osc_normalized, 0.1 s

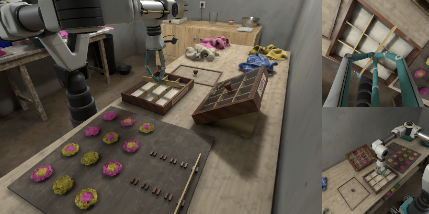R 406 182 80, 8 2 -100, 11 -99 -1, 0, tips 0 -8 199, 4 4 198, -4 3 199. Base. Camera 879 -474 472, -48 68 -56, 82 57 -1

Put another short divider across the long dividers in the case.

[-0.004, 0.001, -0.012, 0.001, 0.009, 0.005, 0.79, 0.000, 0.000, 0.000, 0.000, 0.000, 0.000, 0.000, 0.000, 0.000, 0.000, 0.000, 0.000]
